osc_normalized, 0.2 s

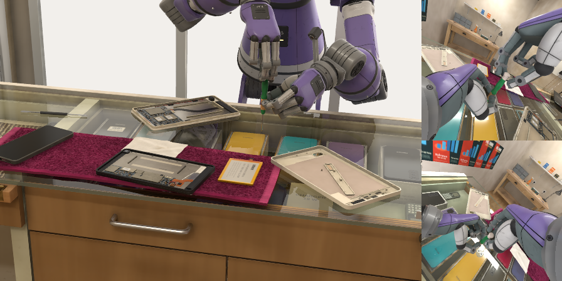R 653 36 129, 1 0 -100, 94 34 1, 18, tips 15 32 123, 24 65 125, 6 63 125, -10 40 66. L 659 32 61, 16 -88 -45, -98 -17 -2, 2, tips 18 -34 107, 19 -56 108, 6 -45 65, -10 -42 57. Camera 1964 187 538, -90 -18 -39, -20 98 2

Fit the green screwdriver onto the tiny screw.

[-0.002, 0.004, -0.085, 0.000, 0.000, 0.000, 0.55, 0.000, -0.019, 0.007, 0.000, 0.000, 0.000, 0.000, 0.010, 0.007, 0.001, 0.000, 0.007, 0.000, 0.000, 0.000, 0.000, 0.000, 0.000, 1.00, 0.000, 0.000, 0.000, 0.000, 0.000, 0.000, 0.000, 0.000, 0.000, 0.000, 0.000, 0.000]
